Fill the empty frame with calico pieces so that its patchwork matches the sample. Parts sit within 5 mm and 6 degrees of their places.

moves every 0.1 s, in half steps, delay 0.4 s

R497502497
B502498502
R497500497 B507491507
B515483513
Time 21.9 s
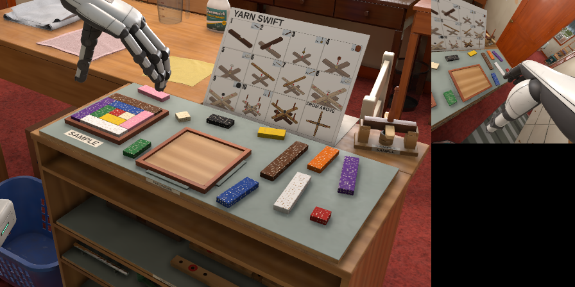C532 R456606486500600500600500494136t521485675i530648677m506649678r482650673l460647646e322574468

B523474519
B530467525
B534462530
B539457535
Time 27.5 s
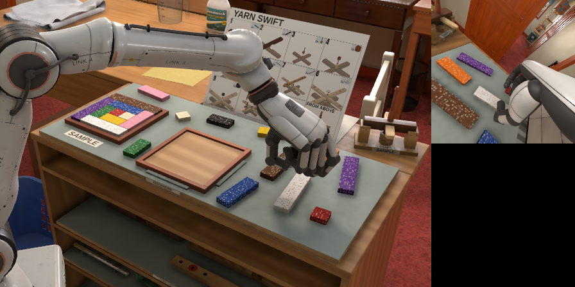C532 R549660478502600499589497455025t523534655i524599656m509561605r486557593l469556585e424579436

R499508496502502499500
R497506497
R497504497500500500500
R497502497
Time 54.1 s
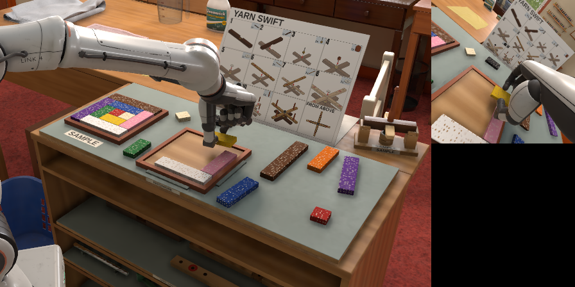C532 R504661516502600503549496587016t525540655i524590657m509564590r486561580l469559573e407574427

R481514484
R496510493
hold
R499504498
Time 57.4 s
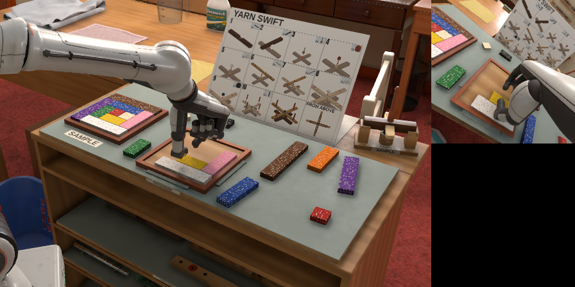C532 R489663509495600495549507587019t525538655i524592657m509564589r485561580l468559572e395573420

R480502606510446499500r500500506l500501504
R480504606510446499500m500500502r500500503l500500502
R480508606510450499500r500500503
R480516598509460502500m500500501r500500502l501499501
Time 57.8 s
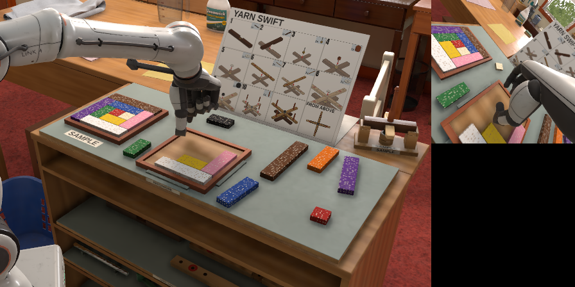C532 R485660533499600496515504599031t523530658i523602659m509561602r486557589l469556580e406574430

R486530574507472502500l501499501
R492538548506482500500
R494530518504492501500
R497518503
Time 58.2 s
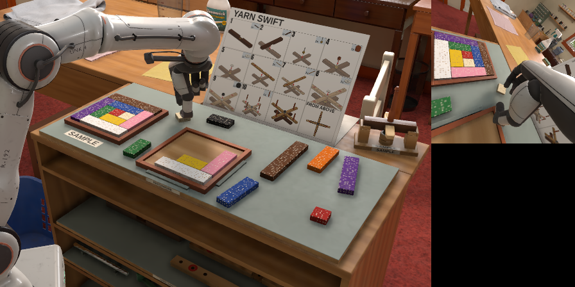C532 R481662557500600500476500597031t523530657i523603659m509562605r486557593l469556583e420581446

hold
R499504496
R499502496502500499500
hold
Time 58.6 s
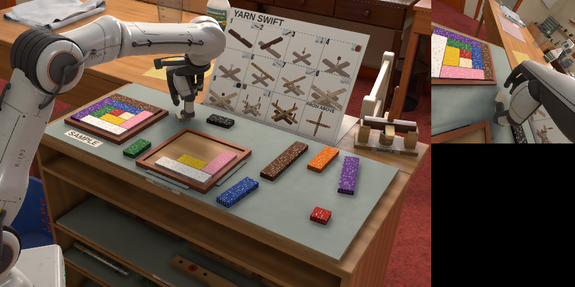C532 R479668566499600501464499593031t523530657i523603659m509562605r486557594l470556584e427587456

R497500497
hold
hold
hold
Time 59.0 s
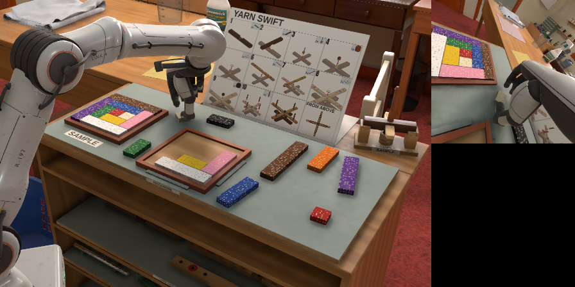C532 R480669566499600502464497593031t523530657i523603659m509562605r486557594l470556584e427587456

R501514496t501506498i501495498
R503526497t501512498i502489498
R501524498t501512498i502489498
R499512496i501491499
Rt500504500i500495500
Rt500497499i500498499
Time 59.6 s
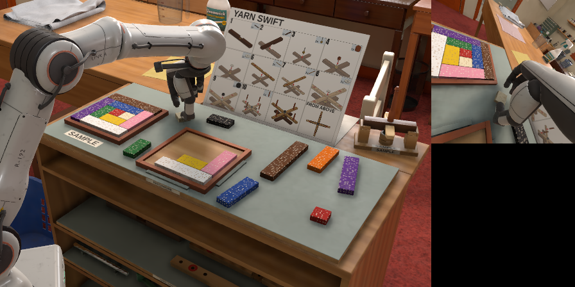C532 R480670566499600502464497593030t523531657i523602658m509562605r486557594l470556584e427587456

Rt500499498i501496498m500500497r500500497l500500498
Rt500500498m500500496r500500496l501500496
R497502497t501503499i501496499m500500495r500500496
Rt500505499i500496499m500500495r500500496l501501497
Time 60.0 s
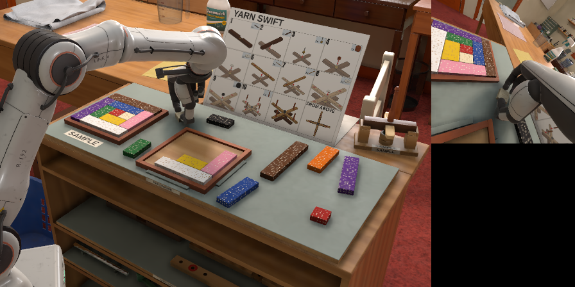C532 R480673566499600502465497593014t524541655i524592657m509562605r486557594l470556584e428588457

Rt501505499i501495499m500500495r500500496l500501497
Rt501506499i501494499m500500496r500500496l500501497
R498500499t501507498i501493498m500500496r500501496l500501497
R497488497t501508498m500501496r500501496l500501497
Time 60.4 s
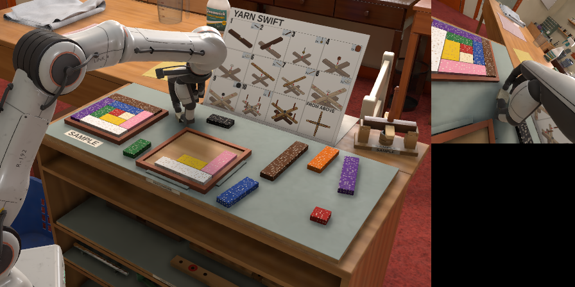C532 R480673566499600502465497593016t524539654i525590656m509562601r486557590l470556581e428588457

R500472492502502499500t501509497i501492497m500501496l500501497
R507452471502514499500m500501497r500501497l500501497
R514444445500526500500m500501497r499501497
R520458418500536500500
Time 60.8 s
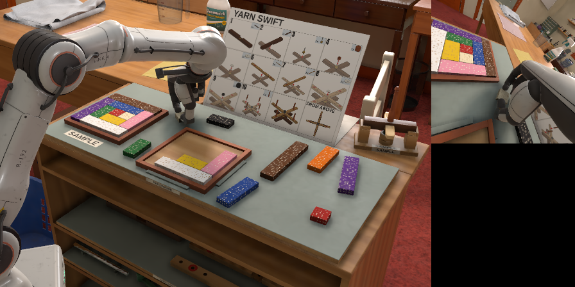C532 R480673566499600502465497593015t524539655i525589657m509562596r486557586l470557577e428588457

R526478402500546500500m500501498r499502498l500501499
R530492395500552500500
R530498393498556501500
R528502393498556499500r500502499
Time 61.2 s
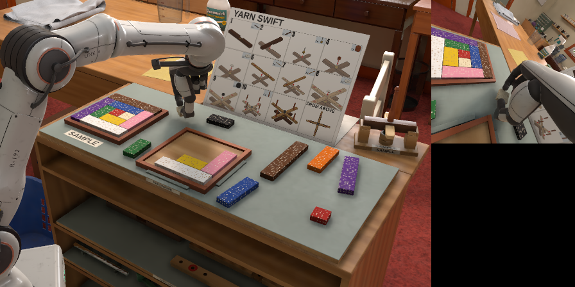C532 R482664561499600503474497597016t524539655i525590657m509563591r486558582l469558574e424583450

R528500395498554499500
R529502397498550499500
R529506399496542499500
R523512422496528499500
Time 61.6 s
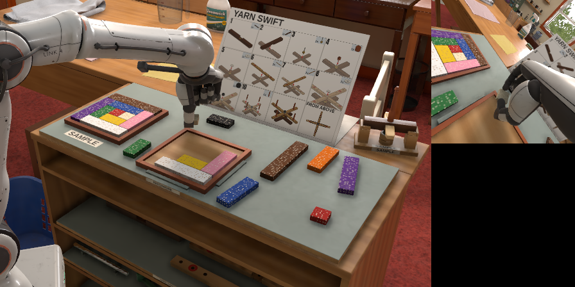C532 R489661539500600504513496599016t524539655i525590657m509564589r485560580l468559573e411575434

R516518444496518499500
R507516471
R501512489
hold
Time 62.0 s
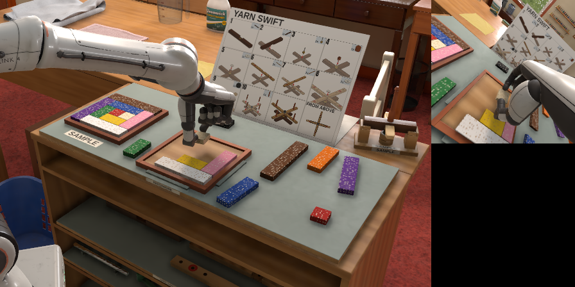C532 R495661517501600504548496587016t524539655i525590657m509564589r486561580l469559573e398573423

R498506499
hold
hold
hold
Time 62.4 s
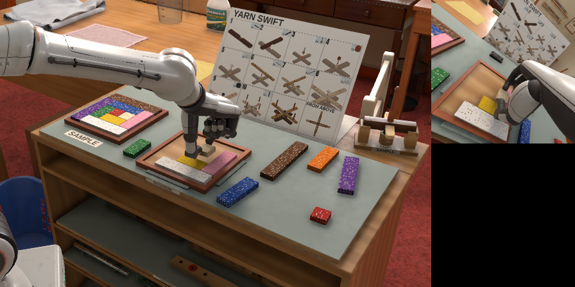C532 R498664510502600503556497583016t524539655i525590657m509564589r486561580l469559573e396573421

R501504498508500508500
R506508498513500517500
R506514498505502517500
R502516499493502512500
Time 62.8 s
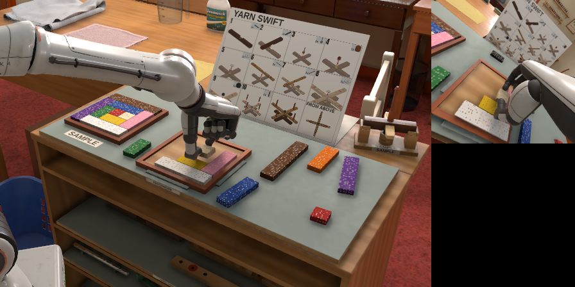C532 R498665510502600502555498583016t524539655i525590657m509564589r486561580l469559573e397573421

R500516500489500507500
R501514498491500504500
R502510491493500504500
R501506487495500503500
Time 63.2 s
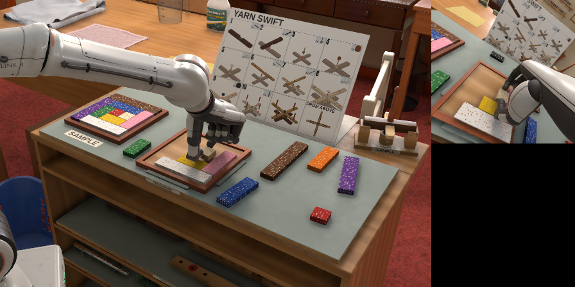C532 R498667510491599505556500583016t524539655i525590657m509564589r486561580l469559573e401573423

R501502489
R498502494
hold
hold
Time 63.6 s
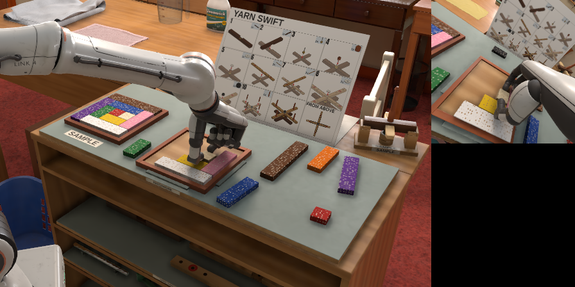C532 R498670509487599499556508583016t524539655i525590657m509564589r486561580l469559573e405574426

hold
Rt500504499i501495498
R499498498t500500501i500499500
R499488498t500499500i500501500
R502474493500502500500t500498500i500502500
R523462475502514499500t500497499i500503500
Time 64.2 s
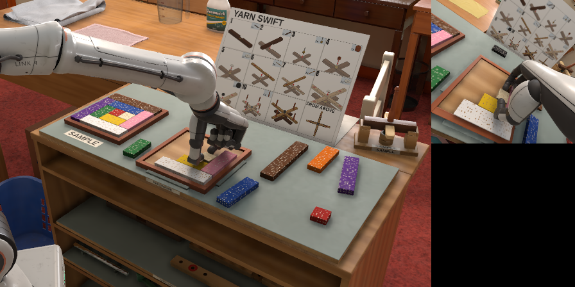C532 R498670509487599498556509582016t525539655i525590657m509564589r486561580l469559573e405574426

R547460457501526498500t499493500i499509500m500498506r500500504l500500503
R563476442501538496500t497491505i498512502m500497510r500496508l501497507
R572490436498548494500t498494503m500497511r500498505l502495506
R577496430498556494500m500500509r500498508l501498506
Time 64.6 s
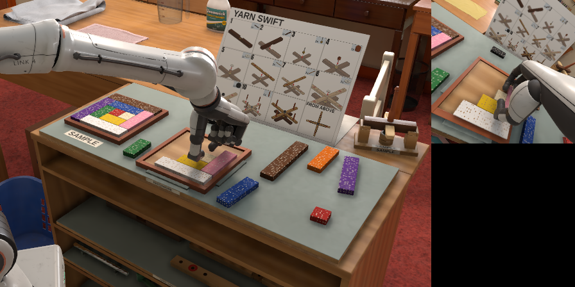C532 R499666508487599498558509581018t525538655i525591657m509564589r486561580l469559573e405574426

R579498430498560492500t500500499m500501506r500499507l500501504
R577500430496562491500l500501504
R574502435496562491500m500500502
R578502434494566491500r500500501
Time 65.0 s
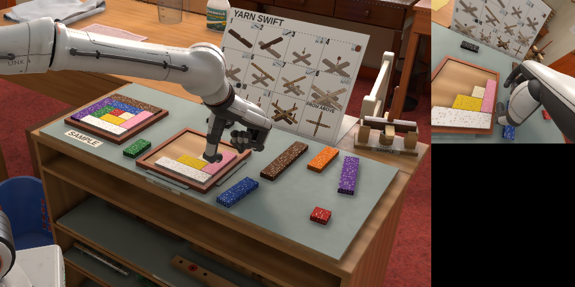C532 R514661496489599503580507559031t522530658i523603659m509561600r486558586l469555579e404573424

R578502434492564492500l501499501
R579502432492562492500
R579504432492558492500
R578510434492550494500
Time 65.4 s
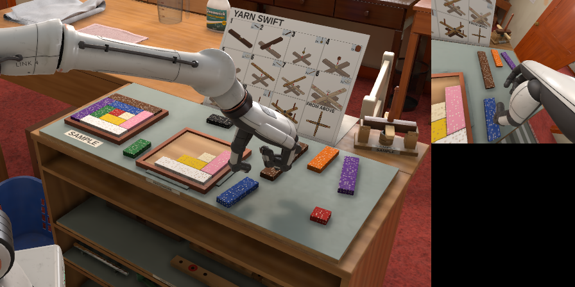C532 R531661482495600506599504516031t522530657i523603659m509562605r486557593l469556583e406574425

R573518439493544496500
R550530456493530498500
R528536474495518497500
R512528489
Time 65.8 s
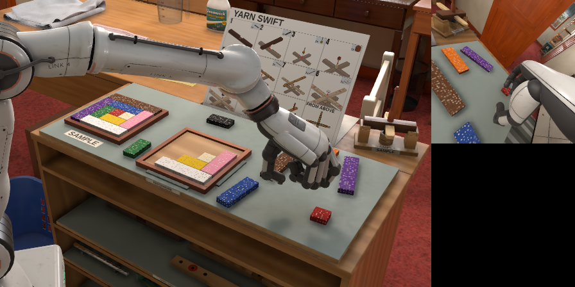C532 R549661468501600502596500471031t522530657i523603659m509562605r486557594l470555584e417576429

R501516496
R497508497
R499506496
hold
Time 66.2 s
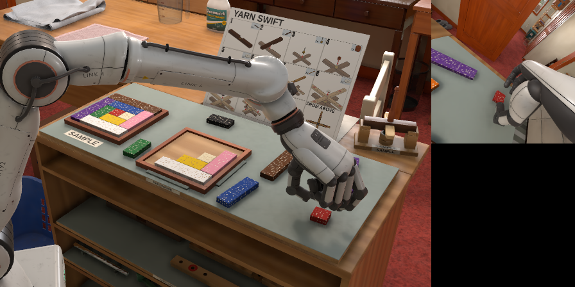C532 R560667460502600499588498453031t522530657i523603659m509562605r486557594l470555584e429581433

R498502499
hold
hold
hold
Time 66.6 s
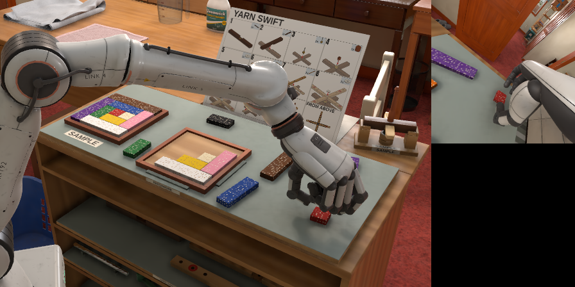C532 R560669460503600499588497453031t522530657i523603659m509562605r486557594l470555584e430581433

R499516496500502500500t501505497i500495497
R498528494t502511497i501489497
R497526495t502512498i502488498
R497512497i501490500
Rt501504500i501495500
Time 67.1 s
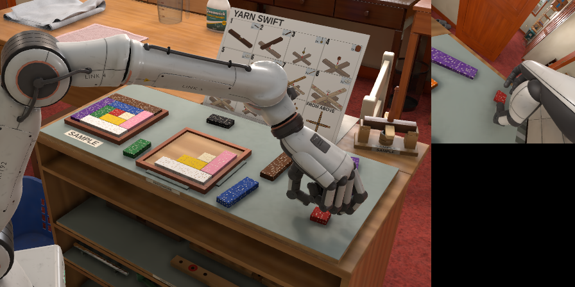C532 R560669460503600499588497453031t522530657i523603659m509562605r486557594l470555584e430581433

Rt500498499i500499499
Rt500500498i501497498m500500498r500500498l500500498
Rm500500496r500500496l501501497
Rt500504499i500496499m500500495r500500496l501501496
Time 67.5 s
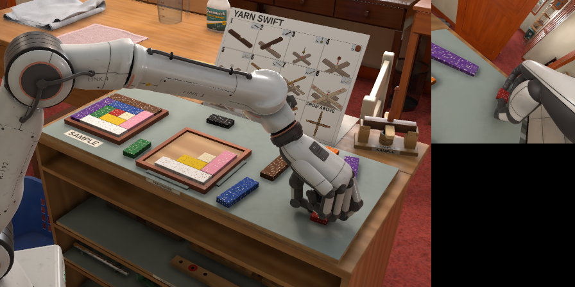C532 R559673459503600498588497452015t524541655i524592657m509562605r486557594l470555584e431582433

Ri500496499m500500495r500500496l501501497
Rt501505499i501495499m500500496r500500496l500501497
Rt501506498i501494498m500500496r500500496l500501497
Rt501507498m500500496r500501496l500501497
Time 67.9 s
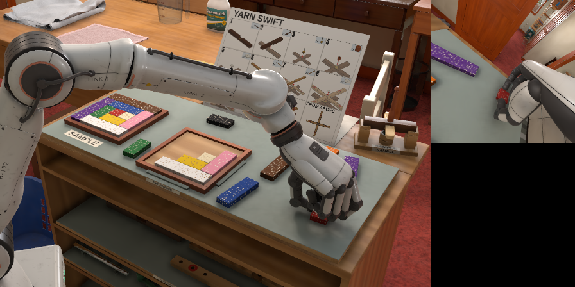C532 R560673460503600498588497452015t524539654i525590656m509562603r486557592l470556582e431582434

R499490496t501508498i501493498m500500496r500501496l500501497
R496474499i501492497m500501496l500501497
R480454511t501509498m500501496r500501497l500501497
R460446527500502500500
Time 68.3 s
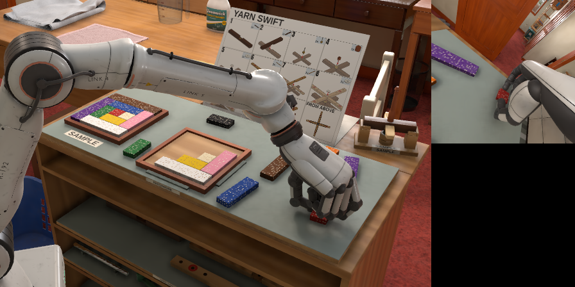C532 R560673460503600498588497452015t524540654i525590656m509562597r486557587l470557578e431582434

R439458545m500501497r499502498l500501498
R426478557
R421492562498502501500t501508496r499502498
R417498563
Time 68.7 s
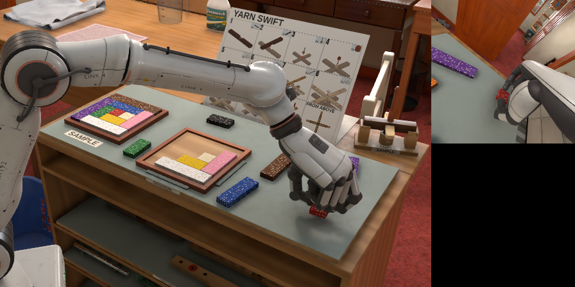C532 R558667461503600499588497452015t524540655i525590657m509563592r486558583l469559574e428581433

R417502563501502502500
R419502563501504504500
R418502565
R418502565501502502500
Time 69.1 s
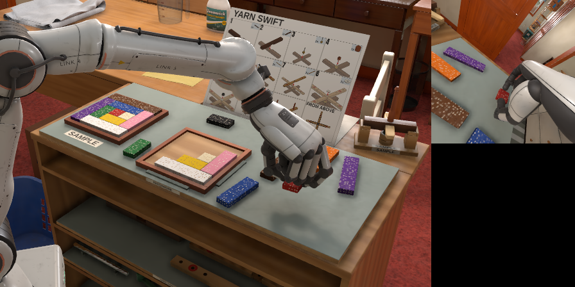C532 R543661473504600498587496451016t525540655i525590657m509564589r485560581l469560573e419577433

R419502563501502502500
R417504563501502504500
R417502563501502504500
R419502563501502502500
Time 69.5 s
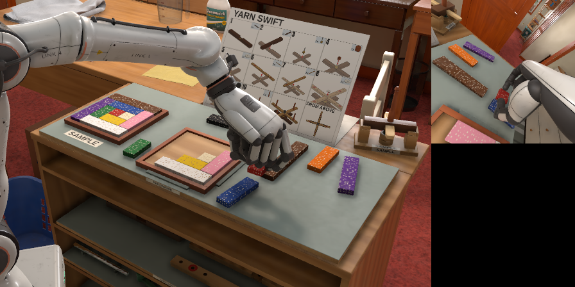C532 R526661487503600498586496449016t525540655i525590657m509564589r485561580l468560572e412576434

R421504562501502502500
R426510557
R445514541
R465520526
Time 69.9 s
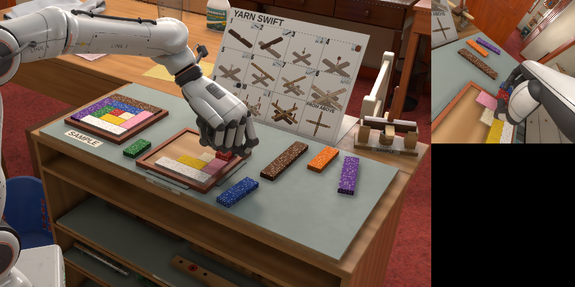C532 R508661501503600498585496447016t525540655i525590657m509564589r485561580l468560572e408575435

R484518510
R494512502502502501500
R499506496
hold
